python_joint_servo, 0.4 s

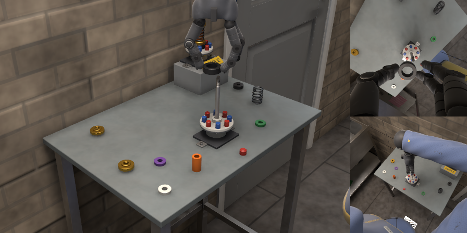R joints 131 16 -107 117 -68 32 -22, 575 64 237, 0 -1 -100, -84 -55 0, 48, tips 0 -36 180, 15 41 178, -15 29 180. Torso joints 591. Camera -57 929 686, 57 -65 -50, -75 -66 -1
arm.servo_j([2.279, 0.287, -1.867, 2.049, -1.178, 0.566, -0.377])
arm.gripper.move(0.048)
arm.move_thumb(0.000, -0.036, 0.180)
arm.move_index(0.015, 0.041, 0.178)
arm.move_middle(-0.015, 0.029, 0.180)
torso.move(0.591)

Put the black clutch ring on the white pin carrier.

arm.servo_j([2.277, 0.296, -1.854, 2.084, -1.179, 0.564, -0.340])
arm.gripper.move(0.034)
arm.move_thumb(0.000, -0.032, 0.179)
arm.move_middle(-0.014, 0.025, 0.179)
